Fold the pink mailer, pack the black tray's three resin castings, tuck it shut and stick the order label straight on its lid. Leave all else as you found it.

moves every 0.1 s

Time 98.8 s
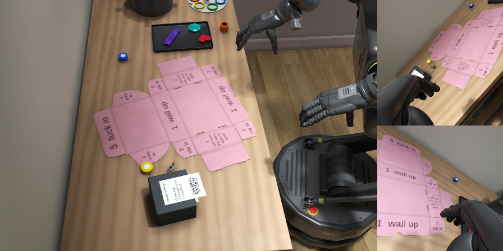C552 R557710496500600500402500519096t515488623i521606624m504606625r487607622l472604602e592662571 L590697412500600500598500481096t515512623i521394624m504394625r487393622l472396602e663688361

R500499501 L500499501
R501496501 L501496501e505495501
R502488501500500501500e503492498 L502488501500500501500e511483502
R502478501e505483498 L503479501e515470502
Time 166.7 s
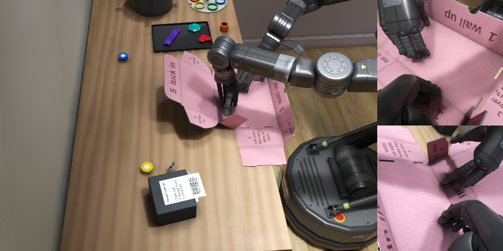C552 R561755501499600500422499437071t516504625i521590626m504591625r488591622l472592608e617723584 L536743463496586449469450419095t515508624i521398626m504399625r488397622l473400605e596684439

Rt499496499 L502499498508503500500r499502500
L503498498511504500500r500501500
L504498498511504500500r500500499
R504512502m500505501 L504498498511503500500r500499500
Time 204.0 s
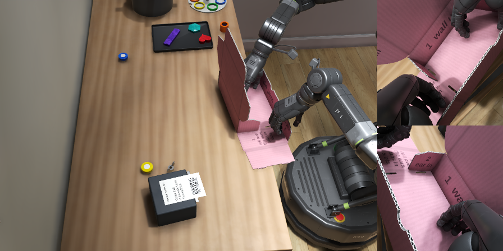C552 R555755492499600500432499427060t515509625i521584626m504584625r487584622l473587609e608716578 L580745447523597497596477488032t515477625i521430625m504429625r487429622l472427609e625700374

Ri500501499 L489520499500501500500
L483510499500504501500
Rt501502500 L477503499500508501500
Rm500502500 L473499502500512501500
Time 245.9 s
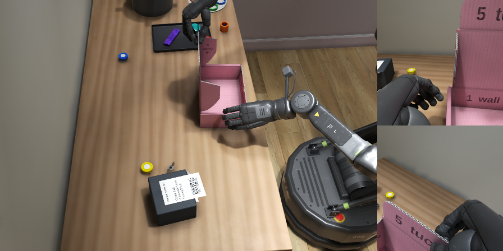C552 R509695489509594466402502480000t516541624i521554626m504552624r488548621l473551608e589675555 L539735452461575553590520538062t508493624i521416625m504416625r487415622l473413609e628704372

L491501498t497501500
L495509499t501500500
R503499502500501501500 L500511500t502499501
R504499501500502503500 L501510500t501499500
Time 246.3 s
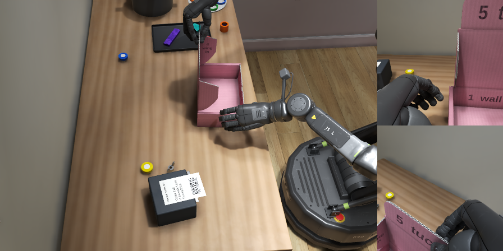C552 R510694489508594466402501481000t515541624i519554626m504552624r488548621l473551608e589676555 L537736451462575554591520536061t513492624i521416625m504416625r487415622l473413609e628704373

R504500501501503507500 Lt499499500
R504500500501503511500
R505500501502503514500
R507500500503502517500
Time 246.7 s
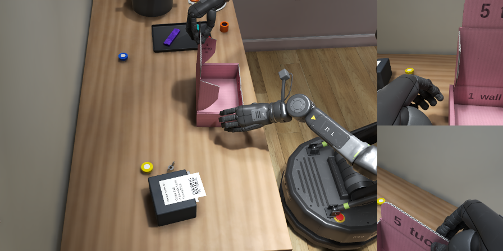C552 R511695489492594468402486485000t515541624i519554626m504552624r488549621l473551608e590679561 L537737451462575554591520536060t516491624i521416625m504416625r487415622l473413609e628704373

R507501500503503520500
R507502500503503521500
R506503500504503520500 Lt495500500
R505504500505503520500 Lt494500500
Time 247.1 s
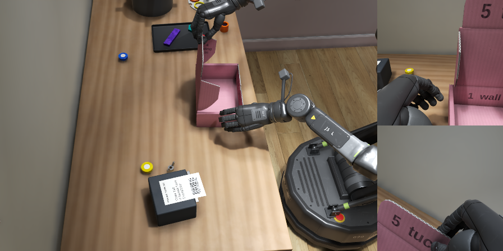C552 R512695489465590473409461487000t515542623i519554626m504553624r488550622l473551608e592684569 L537737451462575554591520536060t516491624i521416625m504416625r487415622l473413609e628704373

R503505499504503520500t501525488i500480490r501495497
R502506499504503520500
R501508500504504520500e505519504 Lt493501500
R500510500505505521500e505520501 L500505500499500501500
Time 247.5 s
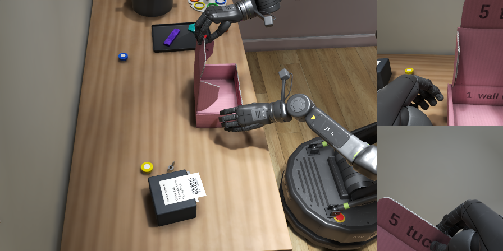C552 R513696489441578478422438488000t517542623i523554626m504553625r488550622l473552609e594691571 L537737451462575554591520536059t517489624i521416625m504416625r487415622l473413609e628704373

R498513500505505520500
R496515499505506520500 Lt492502500
R494519499505507520500
R491522499505508519500t499523489i496479490r501493496l502497499 L500506500t492503500
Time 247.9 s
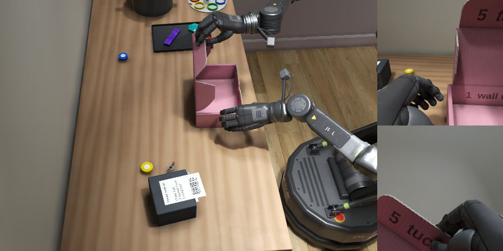C552 R512698489421559485441420490000t517543623i523555626m504554625r488552622l472554610e596699570 L537737452462575555591520536058t516489625i521416625m504416625r487415622l473413609e628704373

R488525499505509519500 Lt491503500
R486528499504510518500e503525479 Lt491504499
R484531500503509519500
R482532501501506519500r502490495l502498499 Lt491505499
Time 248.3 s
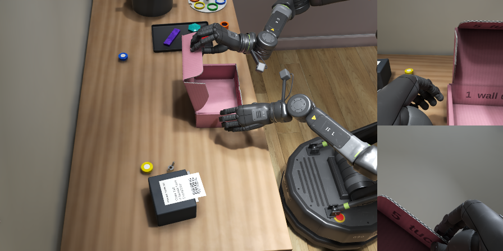C552 R507705488407537495463407492000t516541623i522554625m504554625r487552622l474551609e598709563 L537737451462574555591520536058t516489625i521416625m504416625r487415622l473413609e628704373

R484530501501503517500r502491495l499500500 Lt490505499
R488525501500502514500 Lt490505499
R493518502500502509500i497481491r501492496
hold
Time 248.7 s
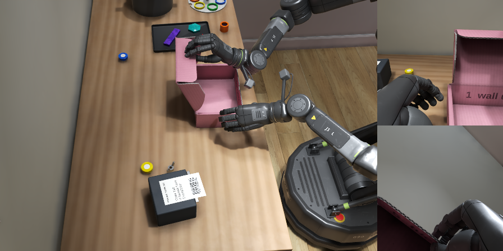C552 R503710488402519496482402493000t516541624i523554625m504554625r488552622l473551609e599714557 L537737451462574555591520536059t516490625i521416625m504416625r487415622l473413609e628704373

Lt489505499
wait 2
R498507501t499518493i497486494m500495498r501494497 Lt489506498
R498506501t500505498i499496498m500498499r500498499
R498505501t500499500i500501500m500501500r500501500l500501500 Lt488506498
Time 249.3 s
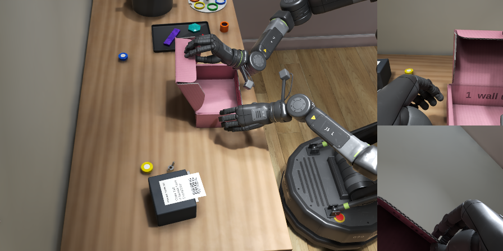C552 R503710488402519496482402493000t516540624i523555626m504555626r488552622l473551609e599715556 L537737452462574555591520536059t516490624i521416625m504416625r487415622l473413609e628704373

R499504502t500499500i501501500m500501500r500501500l500502500
R499502502t500498500i501501500m500502500r500502500l500503500 Lt488506499
R500500502t500497500i500501500m500502499r500502499l500503500
R508496502t500494500i500505499m500505499r501503498l499508500
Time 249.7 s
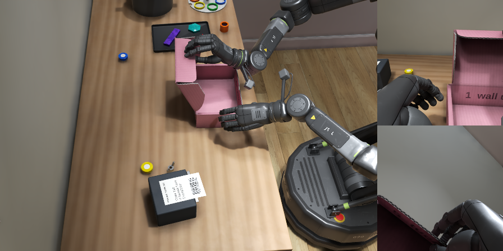C552 R503710488402520496480402493006t516537624i524559626m504559626r488556622l472554609e599715557 L537737452462574555591520536060t515491624i521416625m504416625r487415622l473413609e628704373

R518492505t500488500i499512499m501510499r500518500l499514501e503499515
R529491510500500498500t499484500i497516498m501516499r500521499l500515501
R534491516500500496500t499481501i497522498m500517500r500524498l500516501
R534493523500499490500t499481500i496525497m500520499r500513499l500520500 Lt488505499
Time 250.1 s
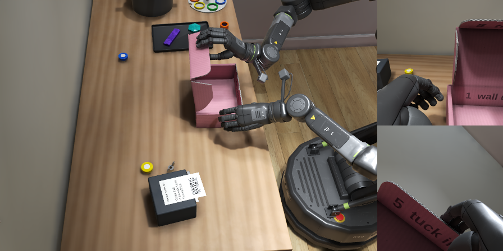C552 R514707492403523496477403492043t515519625i521579624m504576625r488580621l472573610e602715565 L537737452462574555591520536060t516491624i521416625m504416625r487415622l473413609e628704373

R531494526500497484500t500481500i499519500m500518500r500514500l499522498e513491543 L502504499
R527497529501496480500t500481500i500511501m500517500r500514501l500519496e513484545 L504495495e502493495
R523499531501495479500t500481500i501509503m500516501r500517501l501515495e513480544 L506484491t488505499e504487491
R520501533500495479500t500485499i501510501m500513500r500515500l501512495e515478542 L507476489e506484488
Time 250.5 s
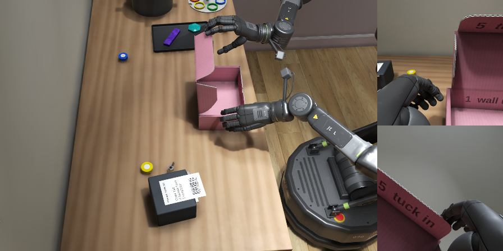C552 R524707503413548491453412490089t515495625i521600626m504599625r488598622l472598606e607711582 L538734449462575554591520536064t505495623i521416625m504416625r487415622l473413609e628702371

R517501535500495479500e517475541 L509471487498501500500t502499501e507482487
R515503536500496479500i500503499m500504500e518472539 L520477479492505497500t509496501e515473480
R513504535500496480500 L533484469484510494500t510496501
R509503523500497487500 L541490463479514492500t507497500
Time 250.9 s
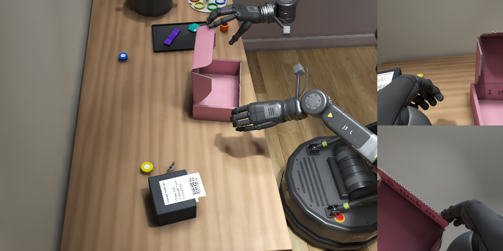C552 R530709516429569486433427486096t515490624i521604625m504605625r488605621l472602603e613700597 L547726440470584546594520526061t513492624i521416625m504416625r487415622l473413609e634692364

L543492461478515491500
R501501501 L543494461478515490500
L543494462477514490500
L544493462477514490500
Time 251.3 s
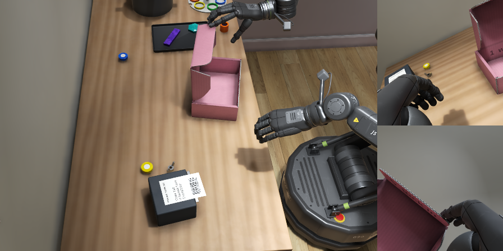C552 R531710517430570486431429486096t515490624i521604625m504605625r488605621l472602603e615698600 L564724424488597523599512503060t514491624i521416625m504416625r487415622l473413609e647681356

L543494464478514490500
Ri500499500 L536495469482512492500
L527496478486509494500
L515497488492505496500
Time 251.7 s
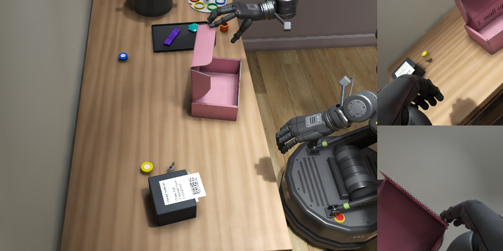C552 R531710517430570486431429486096t515490624i521602625m504605625r488605621l472602603e615699600 L578723412499600502599501487060t515491624i521416625m504416625r487415622l473413609e658677352

hold
Ri501503499 L500500500499501499500
Ri501504499
hold
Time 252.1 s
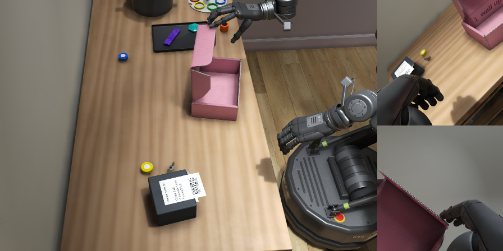C552 R531710517430570486431429486096t515490624i521603625m504605625r488605621l472602603e615699599 L578723411500600500599500485060t515491624i521416625m504416625r487415622l473413609e658677352

Ri500504499
L501499500
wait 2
R500500500i501500500
Ri500499500
